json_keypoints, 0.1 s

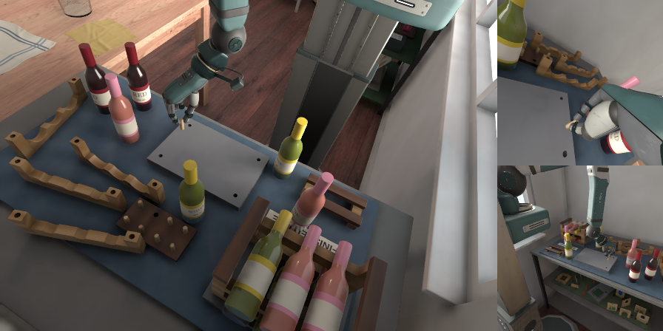R 444 -246 897, 4 -2 -100, 82 -57 4, 0, tips 15 37 124, 17 57 125, 6 45 63. Base. Camera 839 97 1427, -56 -19 -81, -49 86 13
{"arm": {"points": [440.0, -243.5, 1016.5, 436.1, -240.2, 896.2, 452.5, -251.6, 897.0], "thumb": [15.2, 37.2, 124.0], "index": [16.6, 56.8, 125.3], "middle": [6.5, 45.1, 62.7]}, "base": [0.0, 0.0, 0.000]}

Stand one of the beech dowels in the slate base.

{"arm": {"points": [407.2, -250.5, 1006.0, 402.5, -246.6, 885.7, 418.3, -258.8, 886.4], "thumb": [16.1, 47.1, 120.6], "index": [18.0, 46.3, 121.6], "middle": [6.4, 45.1, 62.6]}}
